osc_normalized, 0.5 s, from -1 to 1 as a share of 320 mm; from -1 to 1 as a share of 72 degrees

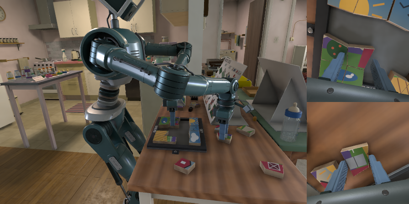R 510 -183 29, 0 0 -100, -43 -90 0, 45. L 296 -76 39, 0 0 -100, -1 -100 0, 54. Base. Camera 319 -878 405, -13 94 -32, 99 13 -5

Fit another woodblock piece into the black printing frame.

[-0.086, 0.002, 0.146, 0.000, -0.001, -0.158, 0.24, 0.055, 0.128, 0.085, 0.001, 0.000, -0.073, 0.02, 0.000, 0.000, 0.000]
